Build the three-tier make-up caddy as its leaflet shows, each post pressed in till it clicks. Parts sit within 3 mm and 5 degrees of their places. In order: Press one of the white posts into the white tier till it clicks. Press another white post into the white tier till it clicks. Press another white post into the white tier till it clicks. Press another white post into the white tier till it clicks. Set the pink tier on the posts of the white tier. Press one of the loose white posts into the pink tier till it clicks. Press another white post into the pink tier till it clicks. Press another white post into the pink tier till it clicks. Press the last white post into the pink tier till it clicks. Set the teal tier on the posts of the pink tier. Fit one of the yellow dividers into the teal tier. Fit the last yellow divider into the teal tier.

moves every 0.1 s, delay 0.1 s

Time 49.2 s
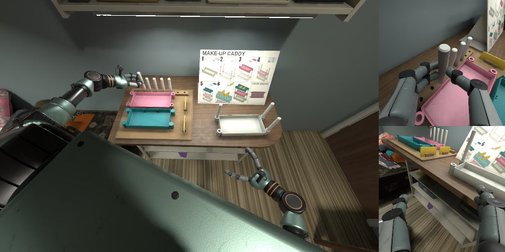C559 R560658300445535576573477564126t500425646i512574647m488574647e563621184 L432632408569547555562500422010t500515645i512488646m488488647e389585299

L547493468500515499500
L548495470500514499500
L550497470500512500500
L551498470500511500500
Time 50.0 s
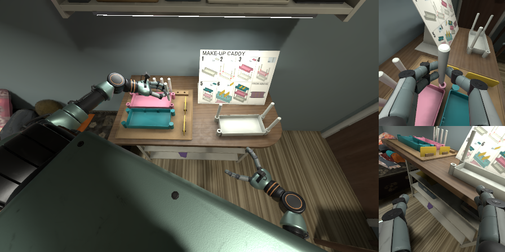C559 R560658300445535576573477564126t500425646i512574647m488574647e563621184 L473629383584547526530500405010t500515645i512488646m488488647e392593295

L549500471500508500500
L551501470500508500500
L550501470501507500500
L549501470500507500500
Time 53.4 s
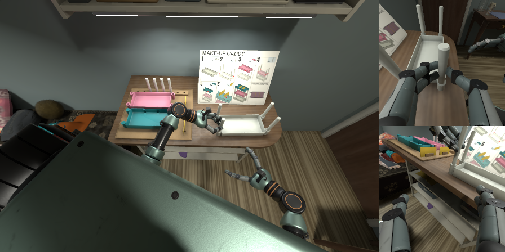C559 R560658300445535576573477564126t500425646i512574647m488574647e563621184 L539644342588547499499501400010t500515645i512488646m488488646e454627271

hold
hold
L500501499t500495498i500505498m500504498
L500498499t500499500i500501500m500500501
L500497500t500502500i500499500m500499500
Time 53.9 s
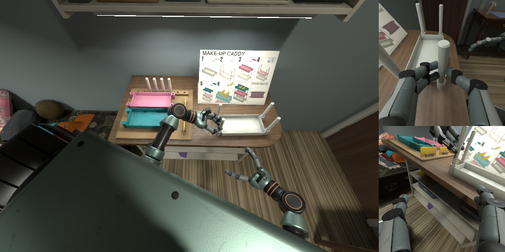C559 R560658300445535576573477564126t500425646i512574647m488574647e563621184 L539644342588547499499501400010t500515645i512487647m488488646e454627271

Lt500503500i500497500m500497500
Lt500503500i500496500m500496500
Lt500508500i500491500m500491500
Li500491500m500491500
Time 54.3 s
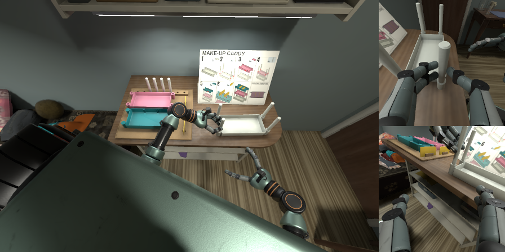C559 R560658300445535576573477564126t500425646i512574647m488574647e563621184 L539644341588548499499500400016t500518645i512485647m488486646e454627271

Lt500505500
hold
L498499499
L493495499
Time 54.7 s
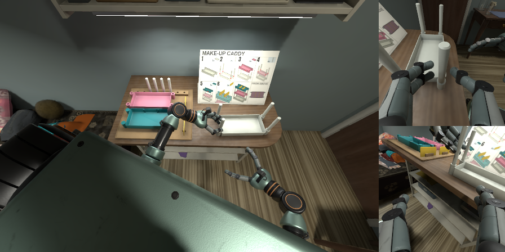C559 R560658300445535576573477564126t500425646i512574647m488574647e563621184 L539644341588548499499500400031t500525645i512476647m488477646e454627271

L487490499m500499501
L479485500
L472483502500500500500t500505500i500496500m500495500
L462490508500501502500t500513500i500487500m500487500
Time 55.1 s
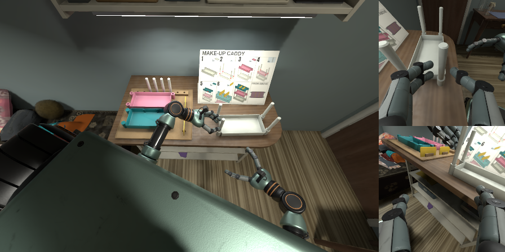C559 R560658300445535576573477564126t500425646i512574647m488574647e562621184 L534640341588548499499500400032t500525645i512476647m488476647e449627271

L456499515501501503500t500520500i500480500m500480500
L451504519501501504500t500525500i500475500m500475500
L451506520501501504500t500524500i500473500m500473500
L452506519502501504500t500528499i500472499m500472499
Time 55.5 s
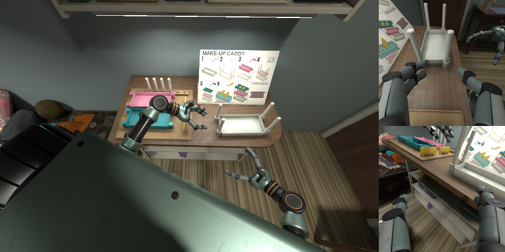C559 R560658300445535576573477564126t500425646i512574647m488574647e563621184 L516639347586552498498501400070t500544646i512457647m488457647e428623279

L451506519502502504500t500521500i500478499m500478499
L451505517501502504500i500486499
L451504517501501505500m500494500
L451502516502500505500t500504500m500498500
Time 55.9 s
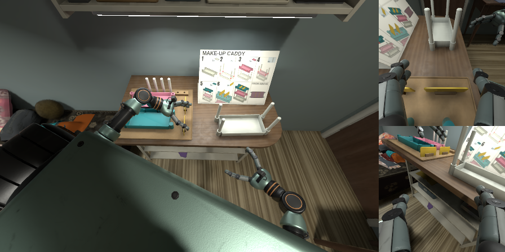C559 R560658300445535576573477564126t500425646i512574647m488574647e563621184 L496642355582557497495503400126t500572646i512427647m488428646e409612287

L450501516502500504500t500502500
L451502514501500504500
L450502515501500505500
L450502514501499505500
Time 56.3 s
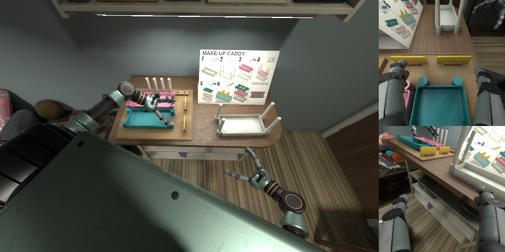C559 R560658300445535576573477564126t500425646i512574647m488574647e563621184 L475643362579562498495504400126t500575646i512426647m488426647e394598292

L451501513502499504500
R500499499 L452501512501498504500
L455501511501497504500
L466501507501498503500
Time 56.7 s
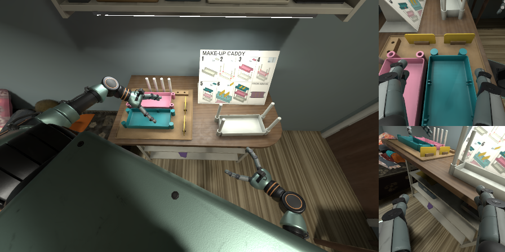C559 R560658300445535576573477564126t500425646i512574647m488574647e563621184 L453644368575567501496505400126t500575646i512426647m488426647e386585294

L479500504501498502500
L490499501
L497498500500500501500
hold
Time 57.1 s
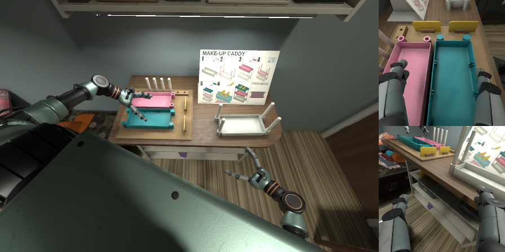C559 R560658300445535576573477564126t500425646i512574647m488574647e563621184 L443645371572569504499506400126t500575646i512426647m488426647e383579295

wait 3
L501499498
hold
L501498498
hold
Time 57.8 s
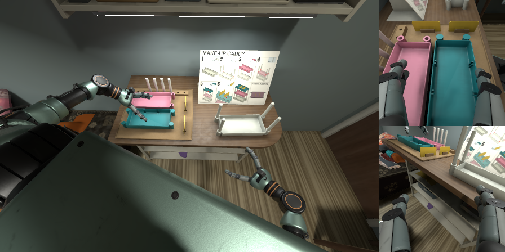C559 R560658300445535576573477564126t500425646i512574647m488574647e563621184 L443645370572569503498506400126t500575646i512426647m488426647e384580295

hold
hold
L501506499
L501514499
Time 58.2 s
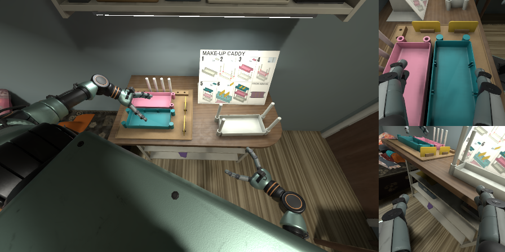C559 R560658300445535576573477564126t500425646i512574647m488574647e563621184 L443645370572569503498506400126t500575646i512426647m488426647e383579295

L501522500
L501525499
L501520494
L500510489
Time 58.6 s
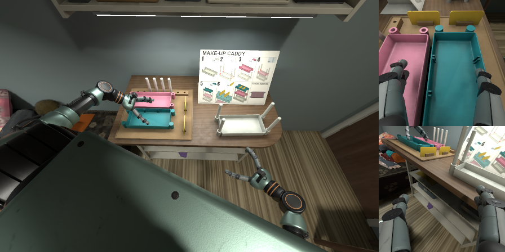C559 R560658300445535576573477564126t500425646i512574647m488574647e563621184 L443655370572569503498506400126t500575646i512426647m488426647e388589294

L500503484
L500500483
L500499482
L500498483
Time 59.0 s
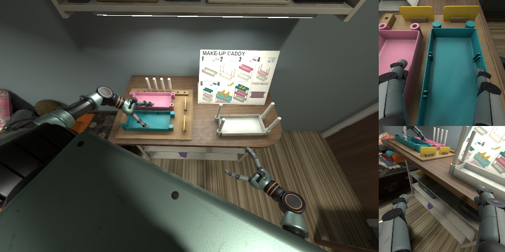C559 R560658300445535576573477564126t500425646i512574647m488574647e563621184 L443657365572569503498506400126t500575646i512426647m488425646e386587291

L500498484t500501499
L499497486
L500491492m500502501
L500482500
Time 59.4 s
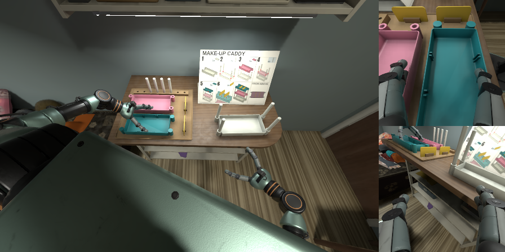C559 R560658300445535576573477564126t500425646i512574647m488574647e563621184 L443656359572569503498506400126t500575645i512426647m488425646e381579289

L500475510
L500475518499500500500
L499482526m500499500
L498492529498500500500
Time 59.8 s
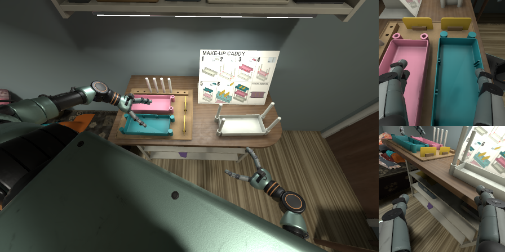C559 R560658300445535576573477564126t500425646i512574647m488574647e563621184 L443647364572570502498505400126t500575645i512426647m488427647e379571294

L498497530
L498498534498499500500
L498498539498499501500
L499498536498500501500
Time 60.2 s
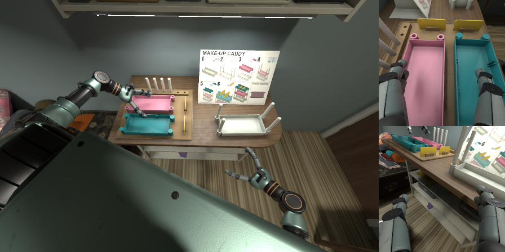C559 R560658300445535576573477564126t500425646i512574647m488574647e563621184 L441646378572569501499502400126t500575645i512426647m488425647e390588299

L500498528
L500498517499500500500
hold
L500499500
